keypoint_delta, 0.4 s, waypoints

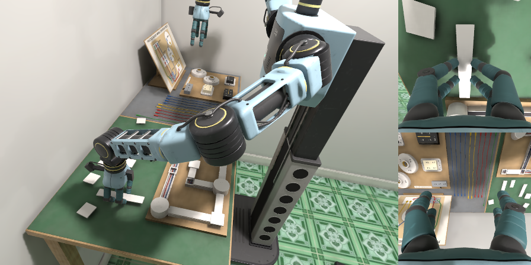R 31 297 1048, 0 100 0, -15 0 -99, 112, tips 19 -66 131, 19 66 131, -19 66 131, -19 -66 131. L -186 632 450, 0 100 0, 14 0 99, 18, tips 18 18 130, 19 -17 131, -19 -17 131, -19 18 130. Base. Camera 658, 6 62 79, 99 -10 0

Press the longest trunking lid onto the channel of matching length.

R501500500500500500500499500 L533451527498500486502500514t500479491i500533481m500533481r500469483 B500500500
